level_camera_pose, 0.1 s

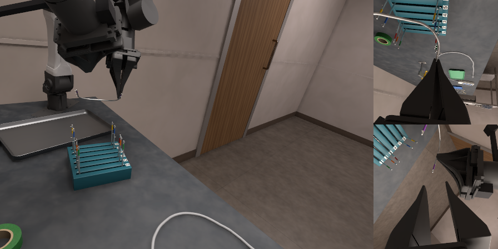R -178 105 426, 21 68 70, -30 -64 71, 27. L -141 200 544, 17 83 -53, 94 3 34, 1. Camera 1231, 8 42 90, 98 -20 0
R455526356521568570470436571027 L465550386517583447594503534001

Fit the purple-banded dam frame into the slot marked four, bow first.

R456523356521565573470433568027 L470543382520577439595500531000
